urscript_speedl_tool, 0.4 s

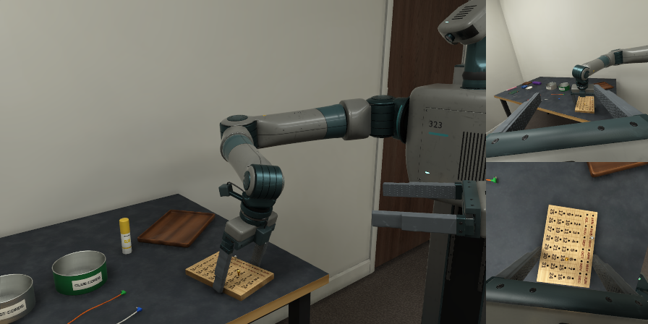R -23 527 905, -23 95 20, 65 0 76, 120. L 237 268 683, -91 9 41, 41 -2 91, 128. Camera 545, -1 27 96, 100 2 0

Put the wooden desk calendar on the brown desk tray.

speedl(in_tool([0.003, -0.003, -0.011, 0.00, 0.00, 0.00]), a=5) # right
rq_move(50) # right
speedl(in_tool([0.000, 0.000, 0.000, 0.00, 0.00, 0.00]), a=5) # left
rq_move(0) # left
